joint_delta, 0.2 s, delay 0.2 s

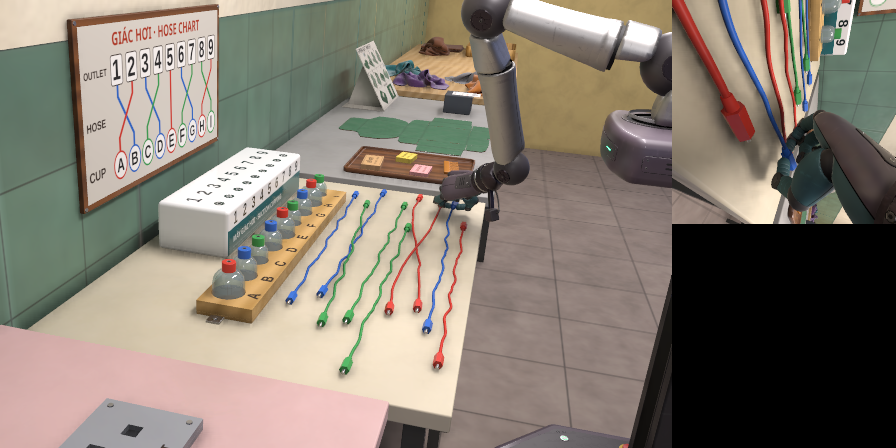R joints 7 80 -19 113 17 -60 -35, 425 -276 14, 0 -73 -69, 100 1 -1, 0, tips 19 38 104, 18 60 107, 6 44 65, -10 40 58, -21 40 53. Torso joints 794. Base. Camera 368 1385 566, 19 -92 -35, -97 -23 6

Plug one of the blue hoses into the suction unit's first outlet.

R495475494519494508499500t499505498i502491497m500500498r500501498l500501498 B500500500
